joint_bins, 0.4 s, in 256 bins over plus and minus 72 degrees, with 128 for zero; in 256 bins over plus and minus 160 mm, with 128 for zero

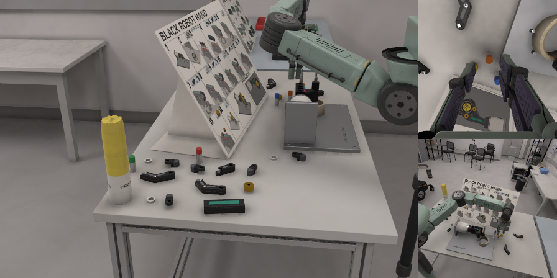R joints 21 108 90 81 72 93 63, 487 -515 115, 0 0 -100, -25 97 0, 36. Torso joints 619. Base. Camera 503 1105 609, 16 -89 -43, -99 -17 -2

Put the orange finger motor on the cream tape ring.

126 124 132 132 132 123 126 76 128 128 128 128
